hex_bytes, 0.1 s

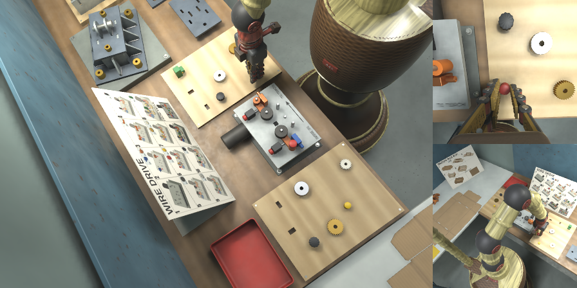R -30 968 555, 0 100 0, -55 0 83, 20. Camera 1007, -15 94 31, 99 15 0

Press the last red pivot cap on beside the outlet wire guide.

8247B7717800800800E94
